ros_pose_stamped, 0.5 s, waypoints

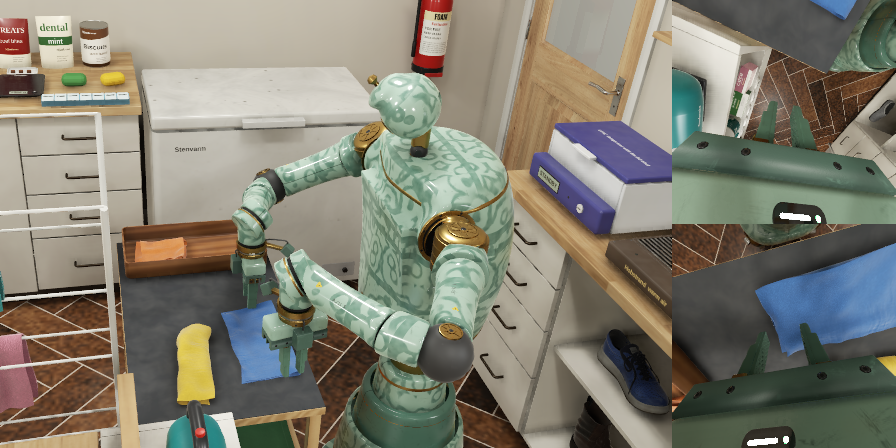R 406 -97 51, 1 4 -100, -1 100 4, 44. L 402 296 169, -1 0 -100, -99 -17 1, 20. Base. Camera 712 1372 1132, -28 -82 -50, -96 28 8
right_pose: {position: {x: 0.4063, y: -0.0972, z: 0.0511}, orientation: {x: -0.003, y: 1.000, z: 0.018, w: 0.003}}
right_gripper: {position: 0.0441}
left_pose: {position: {x: 0.4023, y: 0.2963, z: 0.1686}, orientation: {x: 0.765, y: -0.644, z: -0.002, w: 0.004}}
left_gripper: {position: 0.0199}
base: {forward: 0.0000, left: 0.0000, turn_left: 0.000}

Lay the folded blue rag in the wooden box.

right_pose: {position: {x: 0.4069, y: -0.0937, z: 0.0136}, orientation: {x: -0.003, y: 1.000, z: 0.018, w: 0.003}}
base: {forward: -0.0001, left: 0.0000, turn_left: 0.000}
